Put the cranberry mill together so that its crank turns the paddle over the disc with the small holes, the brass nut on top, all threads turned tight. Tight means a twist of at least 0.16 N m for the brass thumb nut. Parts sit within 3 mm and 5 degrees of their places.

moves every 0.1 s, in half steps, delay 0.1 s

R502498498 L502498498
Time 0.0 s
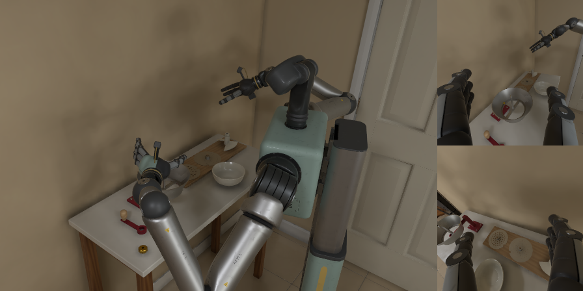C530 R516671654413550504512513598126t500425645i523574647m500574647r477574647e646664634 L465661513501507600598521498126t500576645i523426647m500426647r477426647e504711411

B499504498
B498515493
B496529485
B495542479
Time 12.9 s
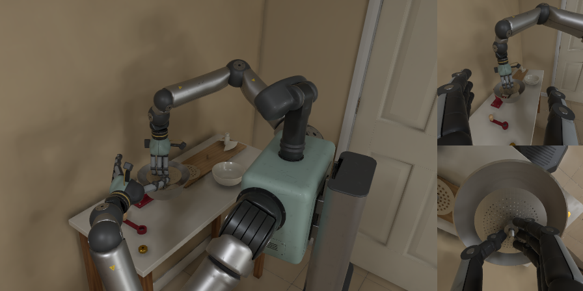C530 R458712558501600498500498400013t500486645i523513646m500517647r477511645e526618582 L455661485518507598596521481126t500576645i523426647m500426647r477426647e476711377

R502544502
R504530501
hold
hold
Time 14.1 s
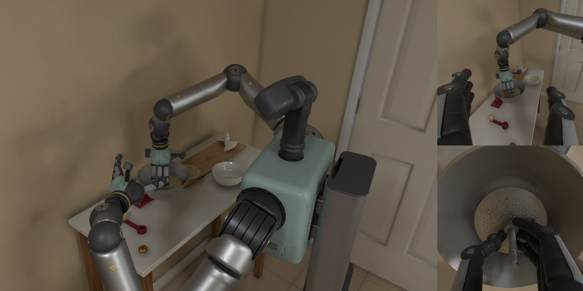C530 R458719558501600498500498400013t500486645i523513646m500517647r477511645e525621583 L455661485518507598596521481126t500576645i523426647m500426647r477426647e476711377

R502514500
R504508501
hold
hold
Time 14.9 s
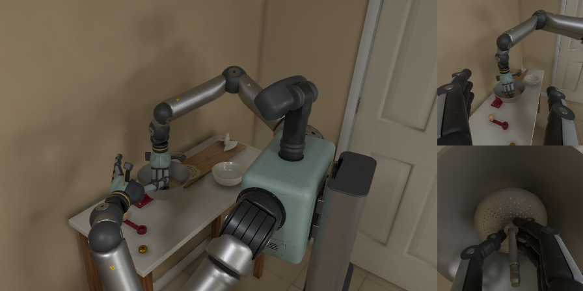C530 R458722558501600498502498400014t500485645i523514646m500517647r477511645e524623583 L455661485518507598596521481126t500576645i523426647m500426647r477426647e476711377

R504500501t500499500m500501500r500502500
R504494501t500498500i500501500m500501500r500502500
R504470501500502500500t500494500i500505500m500505500r500506501
R502440500t500488500i500511500m500509499r500510501
R502420498500502500500t500487500i500513500m500512499r500513501
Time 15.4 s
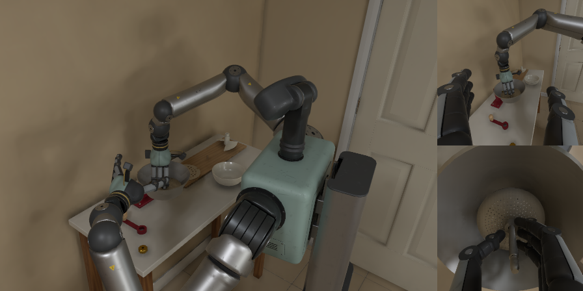C530 R458718558501600498501498400022t500481645i523517646m500521647r477515645e524622583 L455661485518507598596521481126t500576645i523426647m500426647r477426647e476711377

R504412499500500500500t500491500i500509500m500508500r500511501e516452480
R506404503501492504500m500503501
R509400508504484511500m500499501
R517400519506478513500m500498500
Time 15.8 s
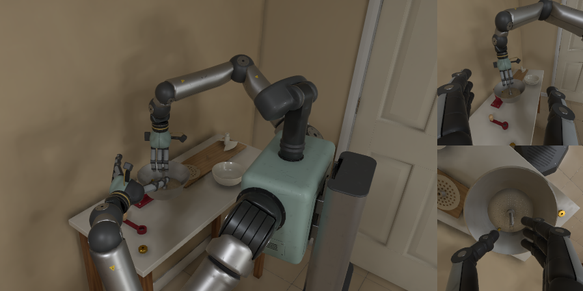C530 R458698558498600499505499400041t500471645i523528646m500530647r477527646e529612580 L455661485518507598596521481126t500576645i523426647m500426647r477426647e476711377

R525402531507474516500r500501500
R533416546509474516500e571458512
R540430560513474517500
R547448571516474515500
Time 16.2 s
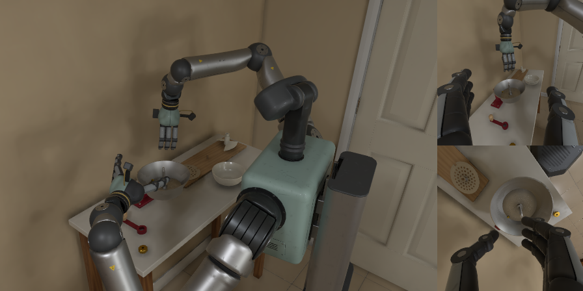C530 R464677568484599505526509404040t500471645i523528646m500528647r477528646e548600584 L455661485518507598596521481126t500576645i523426647m500426647r477426647e476711377

R551464578518474513500
R553482578520474512500
R551494578523474510500
R551504578523474506500e569514526
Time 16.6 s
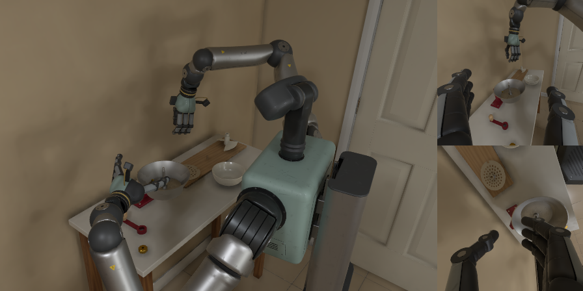C530 R473672584474596513541523412040t500471645i523528646m500528647r477528646e562600590 L455661485518507598596521481126t500576645i523426647m500426647r477426647e476711377

R549510578524474504500e563516521
R549514578524476500500
R550520576525476496500
R549524578522474492500e539546531
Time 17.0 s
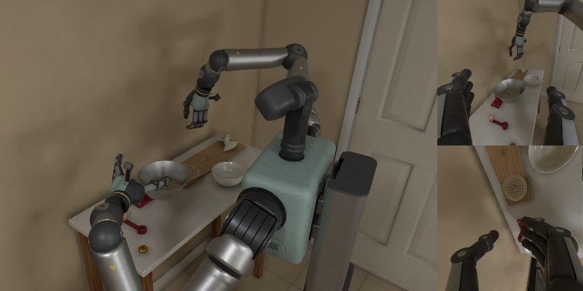C530 R484675604468591526558540430040t500471645i523528646m500528647r477528646e580606597 L455661485518507598596521481126t500576645i523426647m500426647r477426647e476711377

R549528580518474489500e533550530
R549532582518474487500
R549534580519472485500
R549538578517472483500
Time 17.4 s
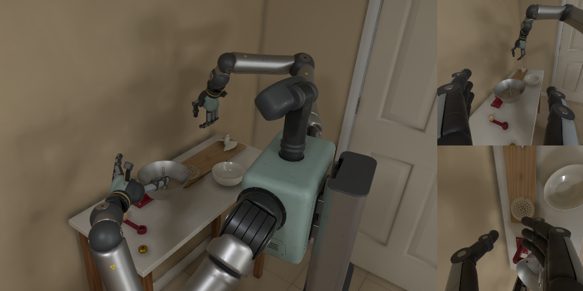C530 R495682622471590531575542449040t500471645i523528646m500528647r477528646e589617603 L455661485518507598596521481126t500576645i523426647m500426647r477426647e476711377

R547540577515474482500e523548520
R546542577515474482500e523558522
R547546577515472482500e523556518
R547548577515472482500e524550514
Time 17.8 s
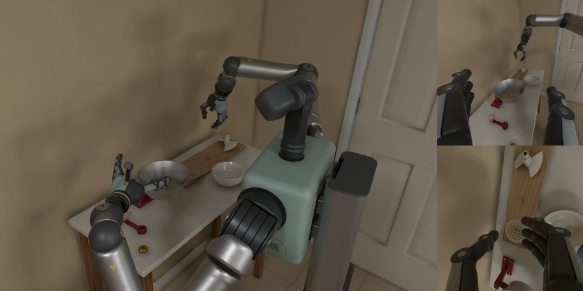C530 R503691637475590535587537468040t500471645i523528646m500528647r477528646e593626607 L455661485518507598596521481126t500576645i523426647m500426647r477426647e476711377

R547548577515474484500e520550512
R546550577513476482500e515544509
R544552575511476482500e509540508
R540554572510476477500e497530508
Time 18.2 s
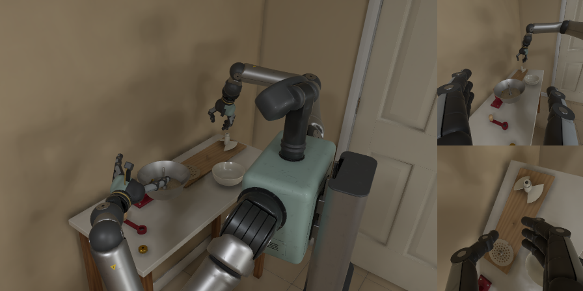C530 R513702655479590539596527490040t500471645i523528646m500528647r477528646e598637609 L455661485518507598596521481126t500576645i523426647m500426647r477426647e476711377

R540556572508480475500e480520509
R538558572506480475500e472520509
R535560569502480474500e464516508
R527558557501484480500e464518508
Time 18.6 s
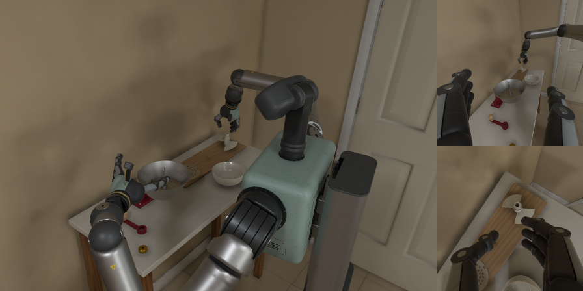C530 R521715672490591541599508506040t500471645i523528646m500528647r477528646e595642611 L455661485518507598596521481126t500576645i523426647m500426647r477426647e476711377

R517548542502488488500e468518509
R509526520501494494500e483512503
hold
R500496498
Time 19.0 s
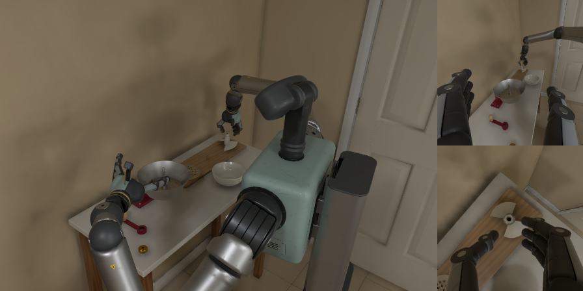C530 R524724680495591540599500514040t500471645i523528646m500528647r477528646e590646612 L455661485518507598596521481126t500576645i523426647m500426647r477426647e476711377

hold
R500500498
R500514500
R499530504
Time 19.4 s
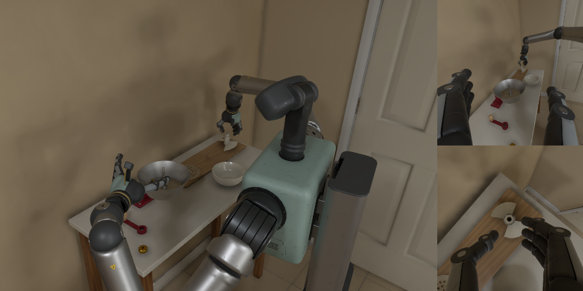C530 R524725680494591540599500514040t500471645i523528646m500528647r477528646e589646612 L455661485518507598596521481126t500576645i523426647m500426647r477426647e476711377

R499532508
R498528510e485518504
R500528510e487516502
R502528511
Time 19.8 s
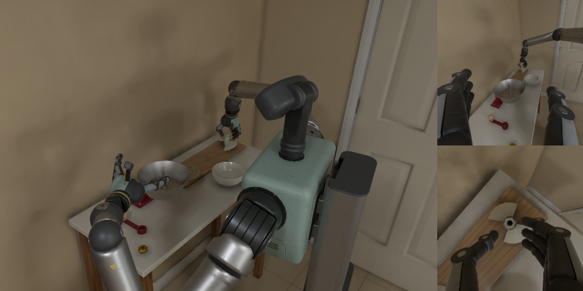C530 R524733683495591540599500514040t500471645i523528646m500528647r477528646e587649613 L455661485518507598596521481126t500576645i523426647m500426647r477426647e476711377

R500524510
R498524510
R499514506
hold
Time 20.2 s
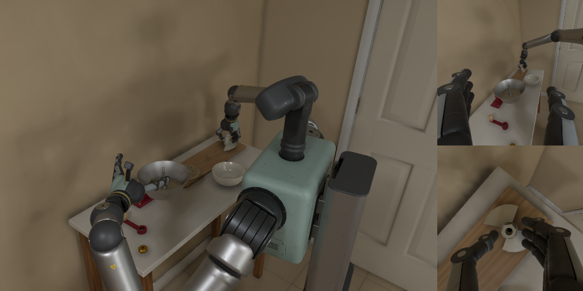C530 R523738685495591540599500514040t500471645i523528646m500528647r477528646e584651613 L455661485518507598596521481126t500576645i523426647m500426647r477426647e476711377

hold
hold
R503498496
Rt500502500i500499500m500498500r500499500
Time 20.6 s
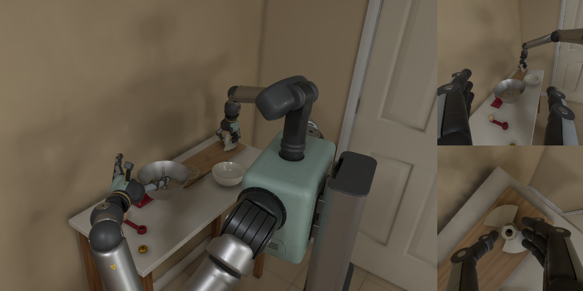C530 R523738685494591540599500514040t500471645i523528646m500528647r477528646e584651613 L455661485518507598596521481126t500576645i523426647m500426647r477426647e476711377

Rt500505500i500496500m500495500r500495500
R501498496t500509500i500492500m500491500r500492500
Rt500511500i500490500m500489500r500489500
Rt500502500i500499500m500499500r500499500
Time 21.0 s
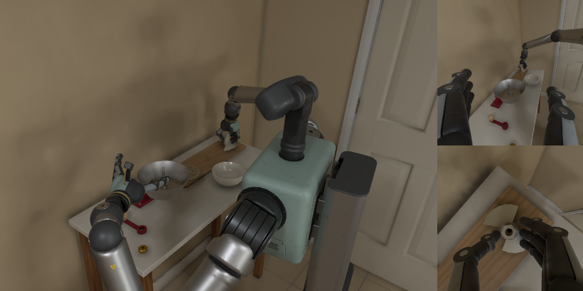C530 R523739685494591540599500514025t500478645i523521646m500520647r477521647e584651613 L455661485518507598596521481126t500576645i523426647m500426647r477426647e476711377

Rt500507498i500497499m500496499r500497499
Rt500501500i500498500m500497500r500498500
Rt500501500i500496500m500495500r500496500
Rt500499501i500497501m500501500r500496501
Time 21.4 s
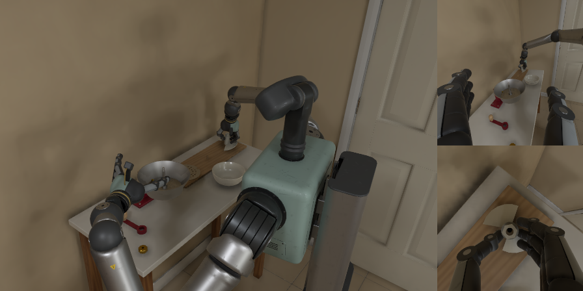C530 R523739685494591540599500514021t500480645i523519646m500519647r477518646e584651613 L455661485518507598596521481126t500576645i523426647m500426647r477426647e476711377

Rt500501499i500501500m500499499r500501500
Rt500508497i500499499m500496498r500498499
Rt500513495i500496498m500492498r500496498
Rt500515494i500493498m500490497r500493498
Rr500495498
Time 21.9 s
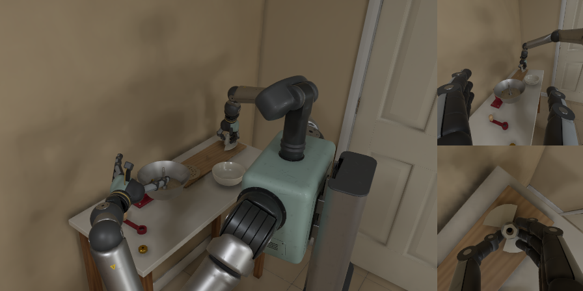C530 R523739685494591540599500514018t500482644i523517646m500518646r477515646e584651613 L455661485518507598596521481126t500576645i523426647m500426647r477426647e476711377

Rm500488496
R503496496t500508498i500496499m500491497r500501500
R503496494
hold
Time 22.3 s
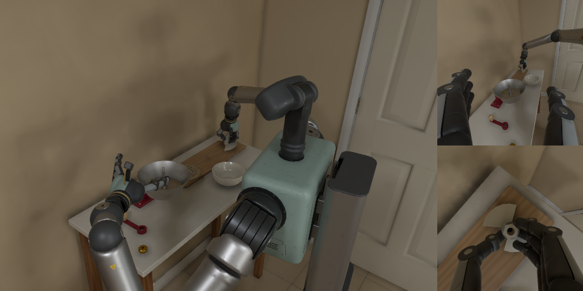C530 R523739685494591540599500514017t500484644i523517646m500518647r477511644e584651613 L455661485518507598596521481126t500576645i523426647m500426647r477426647e476711377

Rr500500501
hold
hold
R500484498t500508497m500491498
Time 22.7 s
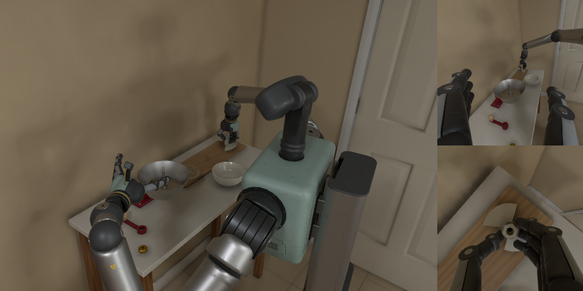C530 R523739685494591540599500514017t500483644i523516646m500518647r477512645e585651613 L455661485518507598596521481126t500576645i523426647m500426647r477426647e476711377

R500468498t500507497r500501500
R503452496i500497499m500492498
R501442494500498500500t500507498
R493436483500496500500
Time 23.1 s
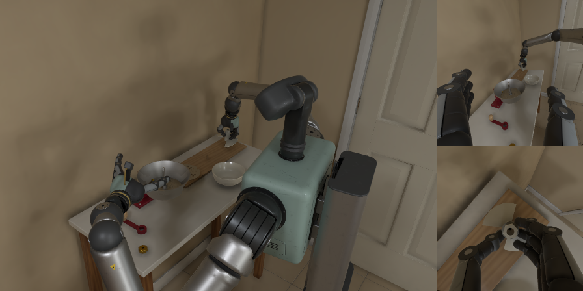C530 R523731685494591540599500514017t500483644i523517646m500518647r477512645e586649613 L455661485518507598596521481126t500576645i523426647m500426647r477426647e476711377

R484436465500494500500t500506498
R473438443498490500500
R466442425498488500500
R460448416498488498500
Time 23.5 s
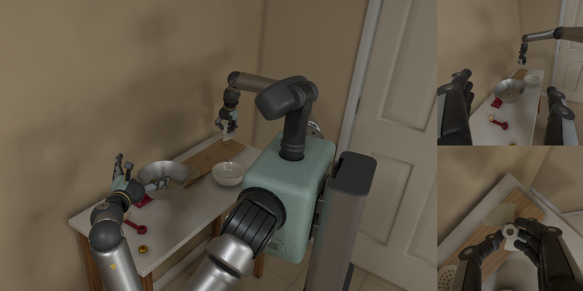C530 R518717673491592539598500521017t500483645i523517646m500518647r477512645e589645612 L455661485518507598596521481126t500576645i523426647m500426647r477426647e476711377

R458452412498488498500t500507497
R457456409498486500500t500508497i500496499m500491497r500499500e486474498
R457460409496484499500t500509497e485464495
R457462407496484499500i500495499m500490497e479456492
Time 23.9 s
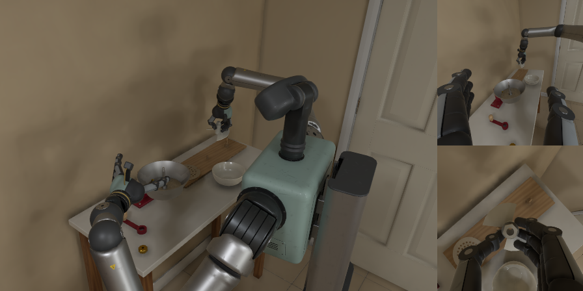C530 R509707654488592537595500532017t500483644i523516646m500518647r477512645e588640612 L455661485518507598596521481126t500576645i523426647m500426647r477426647e476711377

R457464407498484500500r500499500e475456492
R457464407498484500500e471452489
R457466409498482498500e468454488
R455466407498482500500t500506498i500497499m500492497r500501500e464452486
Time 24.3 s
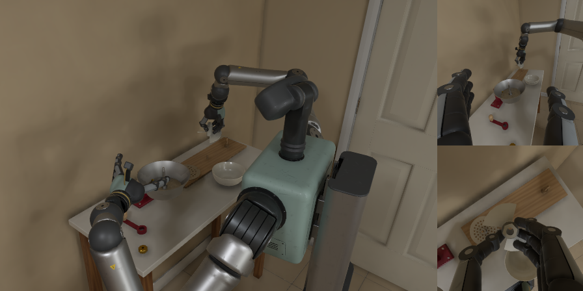C530 R499700634484592535590499543017t500483645i523516646m500518647r477511645e583630609 L455661485518507598596521481126t500576645i523426647m500426647r477426647e476711377

R455468407498482500500m500491497e463440477
R457470407498482500500e460436473
R458470405498482500500t500505498m500492497r500501500e458450474
R458472405498484500500i500498500m500493498e455458476
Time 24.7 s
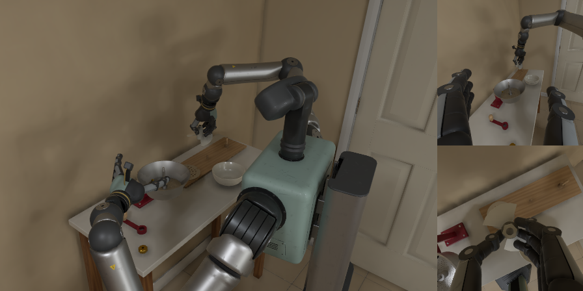C530 R491694616481593532584499554017t500483645i523516646m500518647r477512645e577620605 L455661485518507598596521481126t500576645i523426647m500426647r477426647e476711377

R457474407500484500500t500504499r500501501e455450468
R455474407500482502500t500505498i500498499r500501500e454450464
R457476407500484502500t500506498i500497499e451462465
R458478405500484500500e447468466
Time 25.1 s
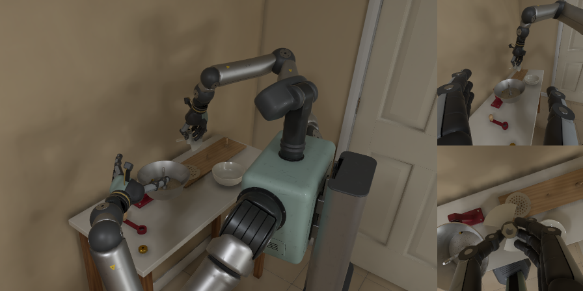C530 R481689595476592530577499564018t500482645i523516646m500518647r477513646e568610598 L455661485518507598596521481126t500576645i523426647m500426647r477426647e476711377

R458482405500484500500t500505498i500498499e443472464
R457484407500484502500e444476462
R456488405500486502500e440478459
R456492405500486500500e437482455
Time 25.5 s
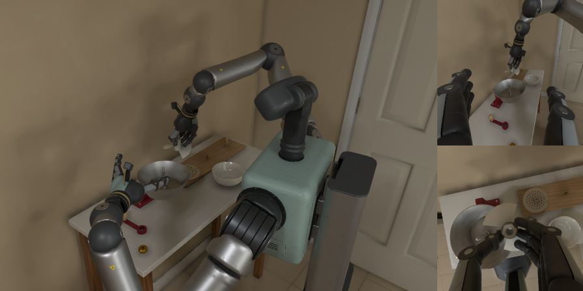C530 R472686574473592528569499572018t500482645i523516646m500518647r477513645e556603590 L455661485518507598596521481126t500576645i523426647m500426647r477426647e476711377

R459500410500486500500t500507498i500497499m500492498r500499500e439488455
R466514427500490502500e447498464
R478524450500492502500
R490518474m500492497
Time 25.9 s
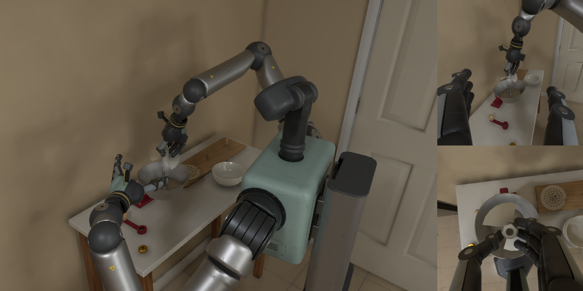C530 R463688555470592525562498578017t500482645i523516646m500517647r477513645e541600579 L455661485518507598596521481126t500576645i523426647m500426647r477426647e476711377

R501506494
hold
Rt500505498i500498499m500493497r500501500
hold
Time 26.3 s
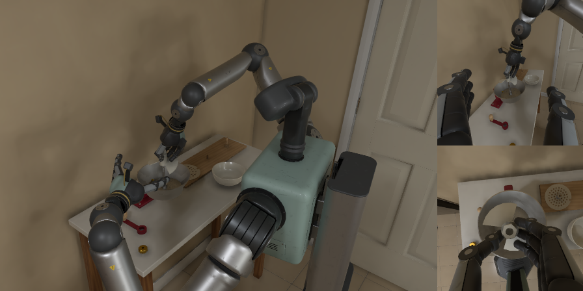C530 R462689554470592525561499579017t500482645i523516646m500517647r477512645e540601579 L455661485518507598596521481126t500576645i523426647m500426647r477426647e476711377

hold
R502500502t500506498m500493498
R501500504t500507498r500499500
Rt500508498
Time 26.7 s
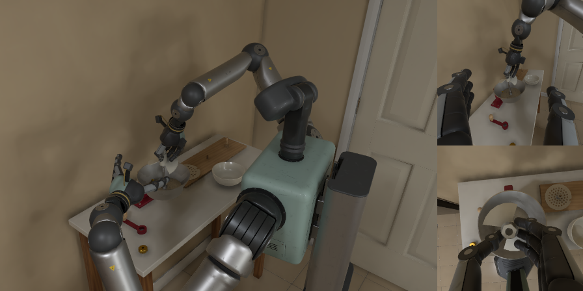C530 R462690555470592525561499579018t500482645i523516646m500517647r477513645e540601579 L455661485518507598596521481126t500576645i523426647m500426647r477426647e476711377

Ri500497499
Rt500507498m500492497
Rt500506498
R504504503498500500500t500505498i500498499r500501500
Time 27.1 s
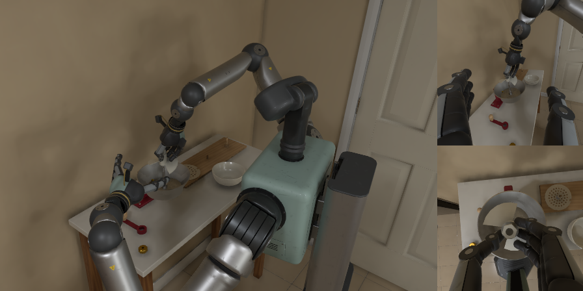C530 R462690555470592525561499579017t500482645i523516646m500518647r477512645e540601579 L455661485518507598596521481126t500576645i523426647m500426647r477426647e476711377

R503512507494500497500i500498500m500493498
R503520509494500497500
R503524505
R504524501
